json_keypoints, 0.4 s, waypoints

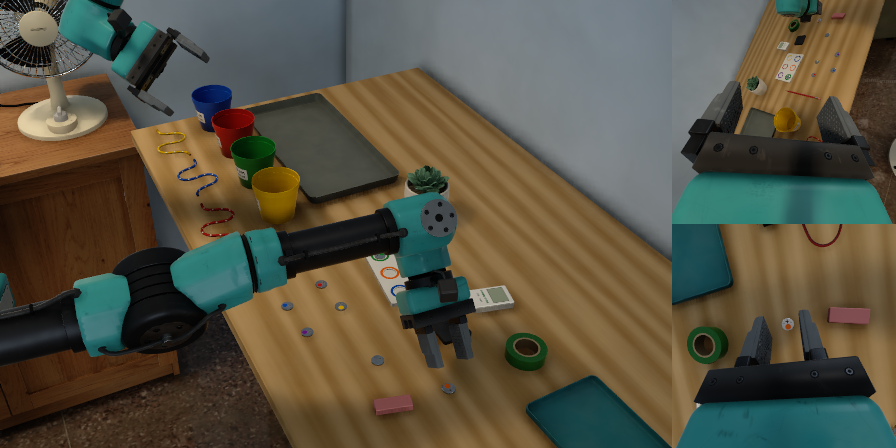R 869 -137 61, 18 -65 -74, -96 -26 0, 36. L 505 269 313, 77 -52 -36, -61 -46 -64, 94. Camera 629 -893 871, 8 80 -60, 99 -11 -1
{"right": {"points": [848.1, -58.5, 149.7, 896.4, -129.3, 61.2, 842.4, -144.1, 61.3]}, "left": {"points": [411.5, 331.7, 356.1, 469.8, 242.5, 276.8, 539.2, 295.5, 350.1]}}

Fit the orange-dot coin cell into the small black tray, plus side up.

{"right": {"points": [852.6, -76.5, 138.9, 898.8, -148.7, 50.4, 844.3, -161.9, 50.5]}, "left": {"points": [411.6, 331.8, 356.1, 469.9, 242.6, 276.7, 539.2, 295.6, 350.1]}}
